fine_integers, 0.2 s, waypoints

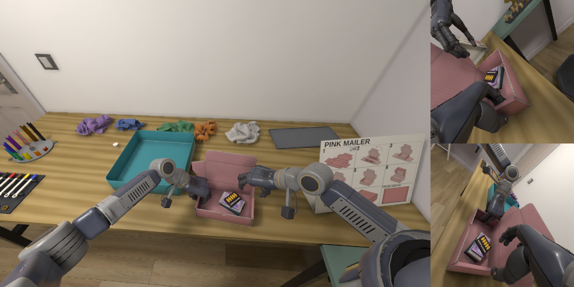R 426 -205 144, 21 3 -98, 61 78 15, 55, tips 14 12 124, 24 81 125, 7 82 125, -10 40 66, -21 39 59. L 483 -23 33, 9 -2 -100, 23 97 0, 5, tips 12 -34 124, 23 -53 125, 6 -55 125, -10 -43 56, -22 -42 51. Base. Head -10 43. Camera 115 -16 698, 71 -13 -69, -18 -98 0
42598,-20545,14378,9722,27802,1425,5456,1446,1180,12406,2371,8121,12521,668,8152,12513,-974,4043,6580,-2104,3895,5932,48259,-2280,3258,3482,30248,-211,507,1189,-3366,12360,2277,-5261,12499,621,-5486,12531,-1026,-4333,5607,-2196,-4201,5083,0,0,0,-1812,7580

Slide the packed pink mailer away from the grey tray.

42738,-20423,14412,9714,27793,1424,5405,1452,1189,12408,2365,8076,12522,672,8167,12516,-979,4044,6560,-2154,3899,5882,48295,-2135,3294,3469,30245,-209,0,1470,-4384,12058,2179,-4772,12311,573,-4911,12257,-1058,-4269,5572,-2158,-4198,5085,0,0,-18,-1825,7583
